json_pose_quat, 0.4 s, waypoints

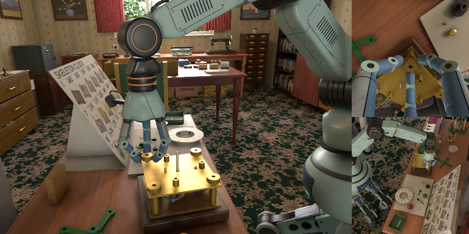R 434 364 96, 0 1 -100, -61 -79 -1, 31, tips 0 -23 147, 21 12 147, -20 12 147. Base. Camera 200 816 360, 32 -89 -33, -94 -33 -2
{"arm": {"position": [0.434, 0.364, 0.096], "rotation": [0.003, -0.946, 0.323, 0.002], "gripper": 0.031, "thumb": [0.000, -0.023, 0.147], "index": [0.021, 0.012, 0.147], "middle": [-0.020, 0.012, 0.147]}, "base": [0.000, 0.000, 0.000]}

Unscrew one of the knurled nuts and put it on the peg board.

{"arm": {"rotation": [0.003, -0.957, 0.291, 0.001], "gripper": 0.020, "thumb": [0.000, -0.018, 0.147], "index": [0.016, 0.009, 0.147], "middle": [-0.015, 0.009, 0.147]}}
